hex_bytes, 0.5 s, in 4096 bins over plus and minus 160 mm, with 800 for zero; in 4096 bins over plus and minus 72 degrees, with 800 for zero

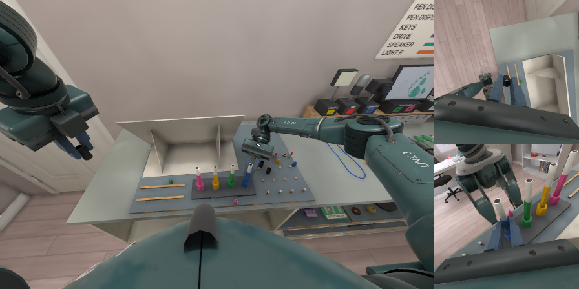R 118 459 302, -38 50 -78, -90 0 44, 15. L -294 230 212, -24 97 9, 35 0 94, 16. Base. Head -4 46. Camera 558, 0 71 70, 100 0 0

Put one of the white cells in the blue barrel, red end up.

800800800800800800BD9800800800800800800FFF800800800800800
